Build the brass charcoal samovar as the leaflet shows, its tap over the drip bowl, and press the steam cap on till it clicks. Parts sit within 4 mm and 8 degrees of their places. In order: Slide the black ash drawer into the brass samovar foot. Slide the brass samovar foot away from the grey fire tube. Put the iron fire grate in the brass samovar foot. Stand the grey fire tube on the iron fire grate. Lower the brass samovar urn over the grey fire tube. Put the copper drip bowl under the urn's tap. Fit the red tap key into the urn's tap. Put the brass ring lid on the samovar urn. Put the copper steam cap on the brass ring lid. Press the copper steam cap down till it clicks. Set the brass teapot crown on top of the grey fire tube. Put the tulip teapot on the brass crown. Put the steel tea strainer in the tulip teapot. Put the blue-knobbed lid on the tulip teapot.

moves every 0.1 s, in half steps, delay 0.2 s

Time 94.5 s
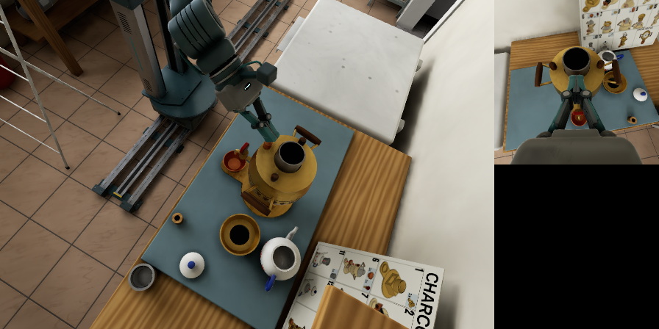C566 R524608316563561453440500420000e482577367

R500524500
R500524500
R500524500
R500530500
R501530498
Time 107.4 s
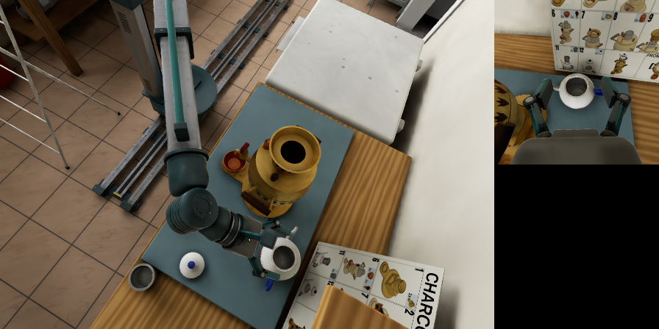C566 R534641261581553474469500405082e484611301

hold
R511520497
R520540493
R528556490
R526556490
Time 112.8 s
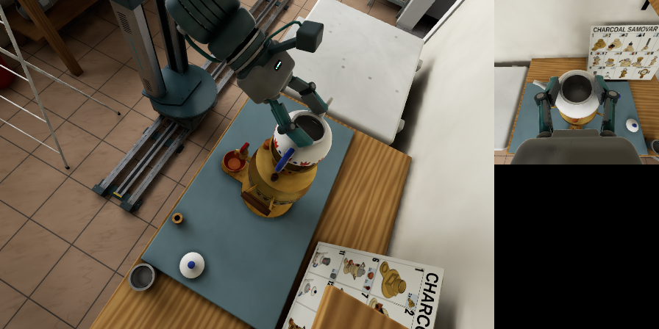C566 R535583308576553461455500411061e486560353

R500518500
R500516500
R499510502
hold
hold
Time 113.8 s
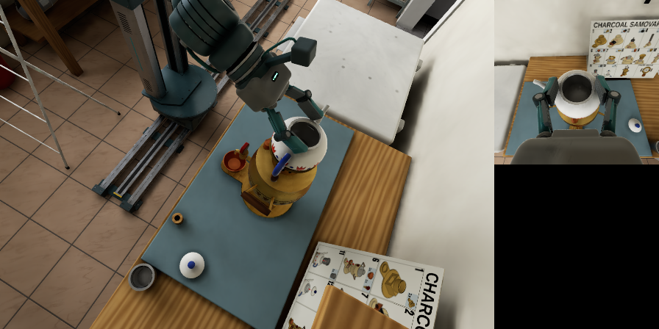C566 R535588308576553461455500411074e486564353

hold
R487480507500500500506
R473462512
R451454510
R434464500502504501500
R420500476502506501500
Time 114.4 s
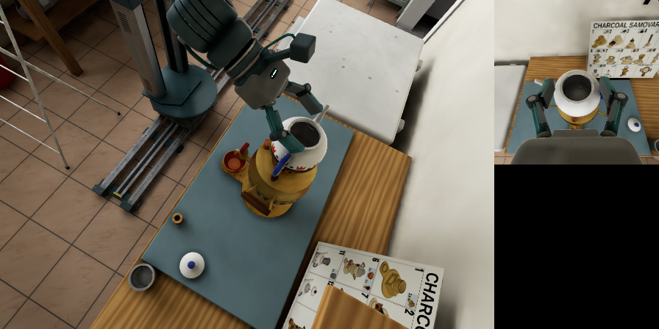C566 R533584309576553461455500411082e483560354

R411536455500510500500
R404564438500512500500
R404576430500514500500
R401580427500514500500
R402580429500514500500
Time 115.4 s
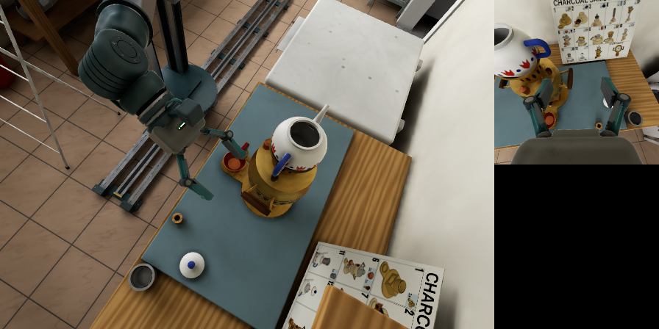C566 R498603288569553451442500418082e455579339

R409592433499514502500
R411594434500514500500
R411596437500514500500
R413596438500514500500
R413598438500512500500
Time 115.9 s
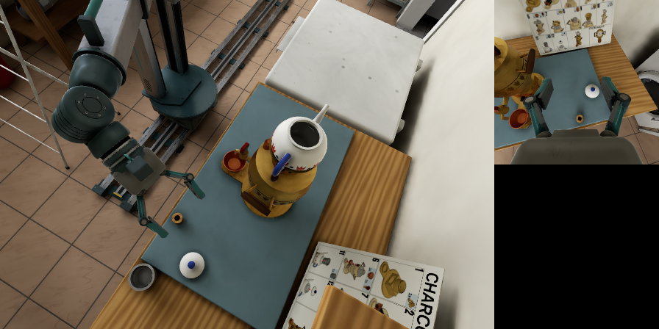C566 R479621274564553445435500424082e442595330

R413598438502512501500
R413598438502514501500
R418594441502514501500
R425586445500512500500
R437570456499510502500
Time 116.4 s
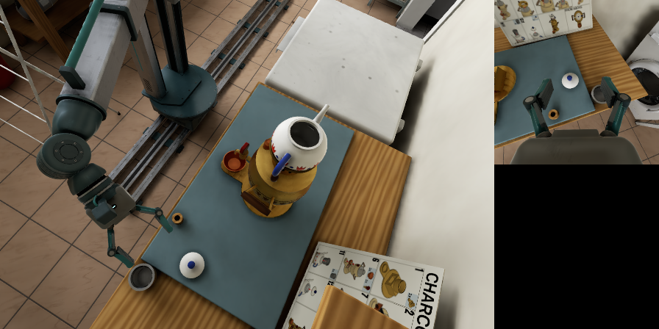C566 R462641262559553440428501430082e429611320

R454552468
R472532480
R485516490500504500500
R493506496500502500500
hold
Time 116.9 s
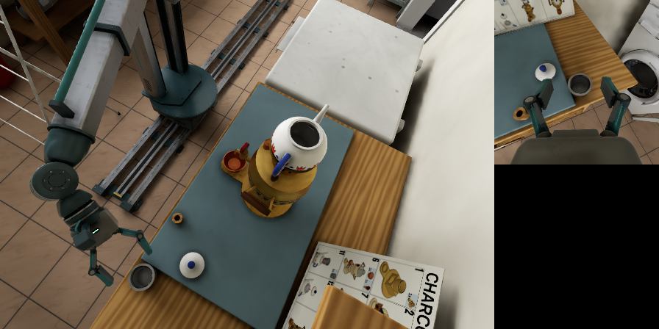C566 R452653254556553436425500434082e423621315

R500500500
hold
R506508494
R512526486
R518542480
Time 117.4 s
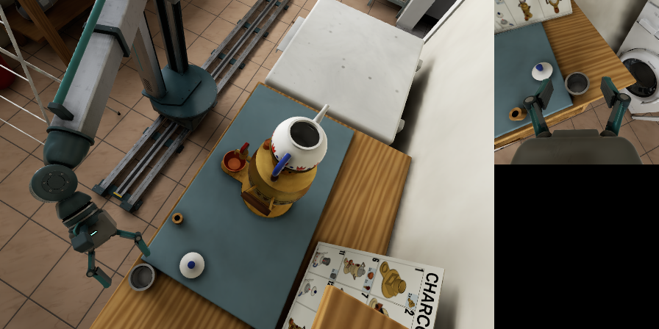C566 R452653254555553436424500435082e423621315

R519550478
R518548480
R513542484
R511532488
hold
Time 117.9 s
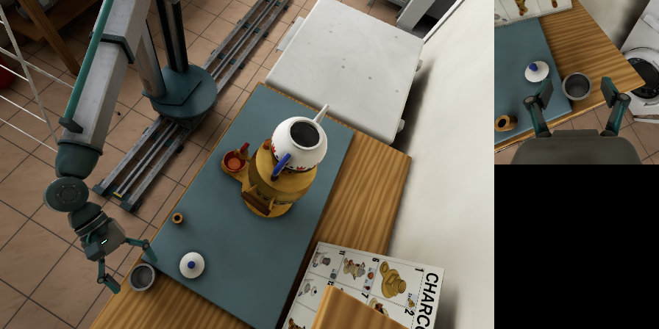C566 R455662250555553436424500435082e426629311

hold
hold
hold
R500500500500500500462
hold
hold
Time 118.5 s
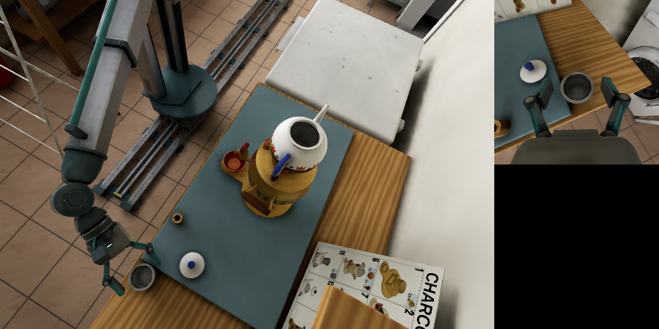C566 R456664249555553436424500435082e426631310

hold
hold
hold
hold
hold
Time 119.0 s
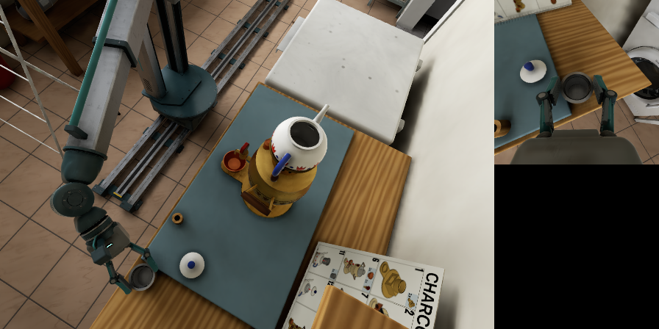C566 R456664249555553436424500435057e426631310

R502476501
R506450506
R524420518
R543404533
R561394543
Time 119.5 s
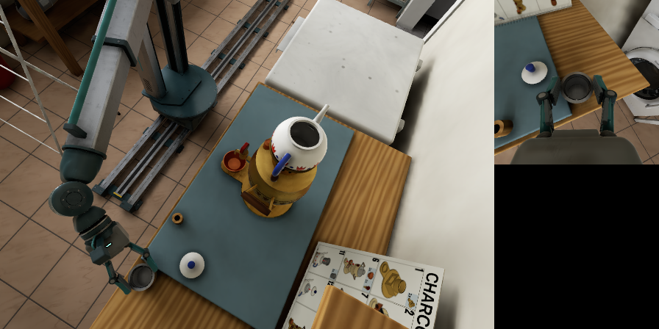C566 R456660250555553436424500435057e427625311

R569390550500498500500
R571386553
R573386554
R573386554
R571386553
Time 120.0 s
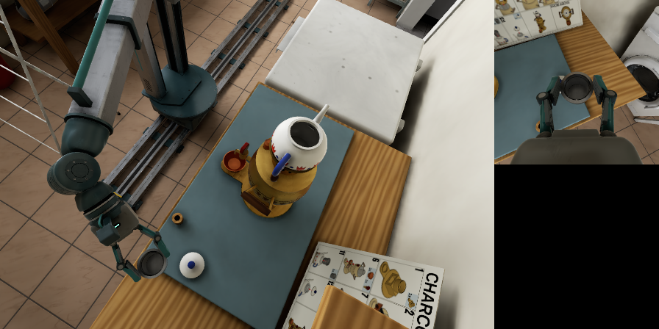C566 R468639258556553436425500434057e439606321

R573388554
R573388554500498500500
R574386552
R574386552
R574388552
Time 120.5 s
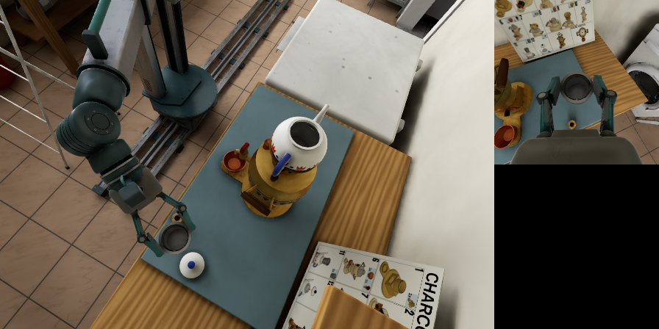C566 R483617269556554437425500434057e451586331

R573388554498498499500
R573388554
R573388554
R573386554501498498500
R577390554
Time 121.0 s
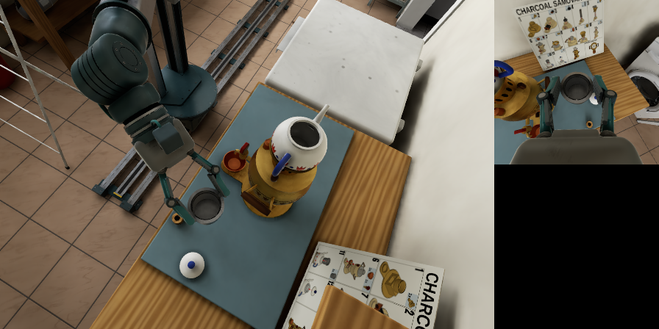C566 R497594280557553437426500433057e463567341

R580396558
R588408565500498500500
R595428571
R604452576498498499500
R604482576
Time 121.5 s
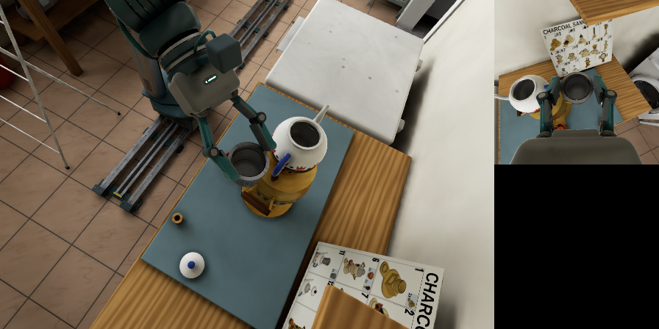C566 R513573291557553438426500432057e477549352

R598504571
R582514559500498500500
R562516546
R536512527
R517506514
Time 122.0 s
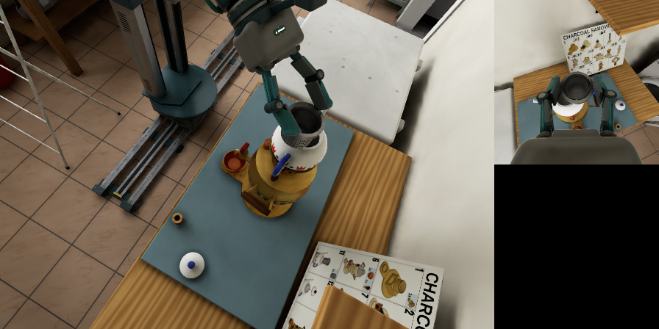C566 R532571305558553438427500432057e493549364

hold
hold
hold
hold
R501510498
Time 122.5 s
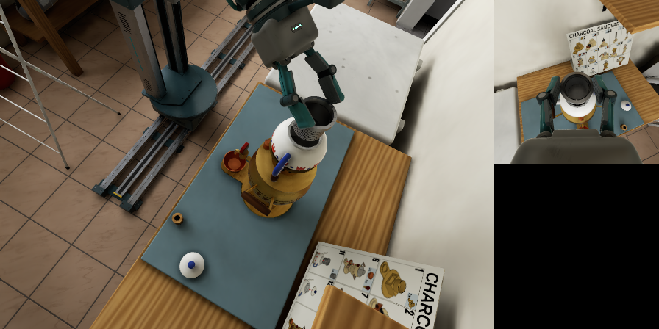C566 R535572308558553438427500431057e495550366

R501520498
R501526498
R500528500
R500534500
R500540500
R500546500
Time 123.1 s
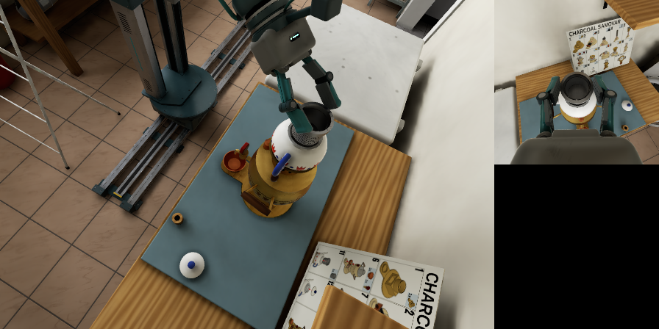C566 R535576308558553438427500431057e495554365

R500544500
R499538502
R500528500
R500516500
hold
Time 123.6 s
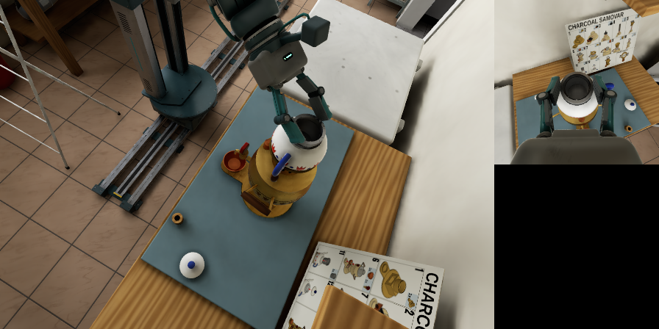C566 R535585308558553438427500431057e495561366

hold
hold
R500500500500500500519
hold
hold
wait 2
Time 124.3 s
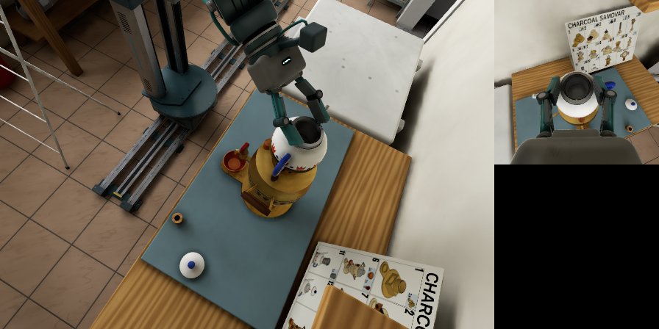C566 R535585308558553438427500431059e495562366

hold
hold
hold
R490480510
R477464521
R455458528
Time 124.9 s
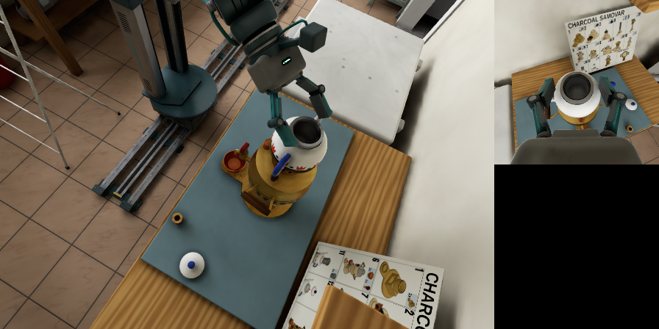C566 R535585308558553438427500431076e494561366

R435472526
R417512509
R405550493
R398580482
R395594474
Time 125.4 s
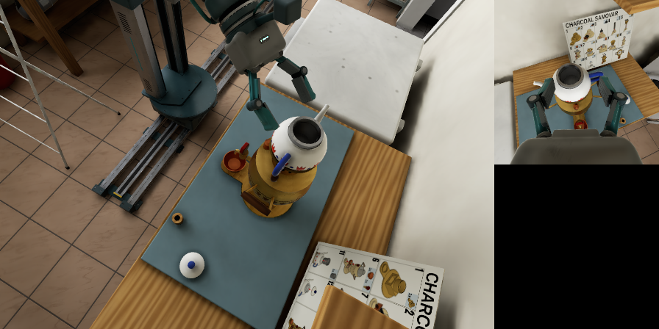C566 R523583311558553438427500431076e483559370

R400600465
R405602456
R415604448
R422606438
R432608428
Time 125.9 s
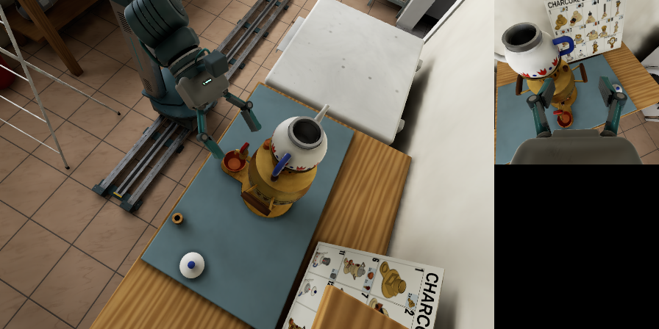C566 R503602304558553438427500431076e466576364

R442608422
R451608415
R456608411
R458608410
R459608409
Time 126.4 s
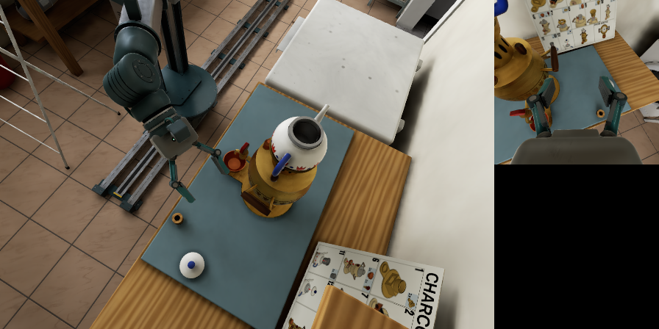C566 R492623289558553438427500431076e457595349

R459606409
R459606409
R461602414
R467594420
R472576434
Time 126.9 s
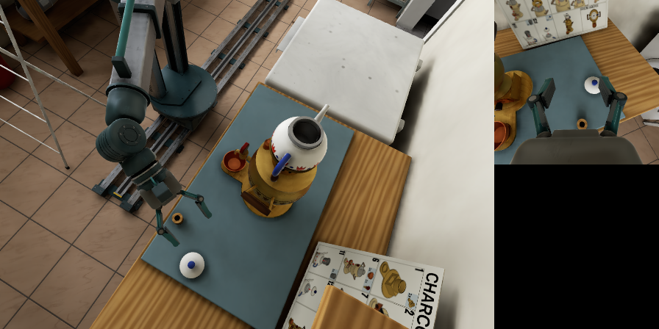C566 R484644271558553438427500431076e450613331

R477558451
R486534472
hold
hold
hold
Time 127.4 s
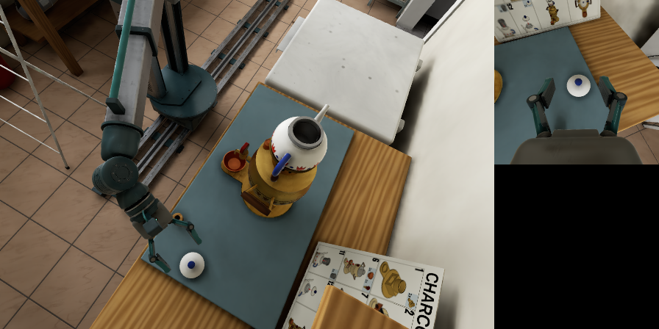C566 R480655261558553438427500431076e446623321

hold
R508518490500502500466
R514534483
R517548477
R517550477
R515546481
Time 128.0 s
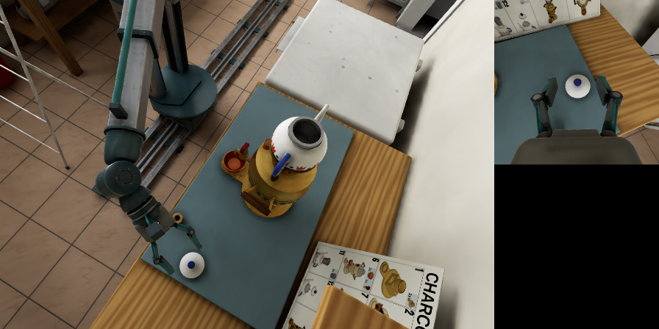C566 R481660259558553438427500432056e448627319

R512540486
R508528490
hold
hold
hold
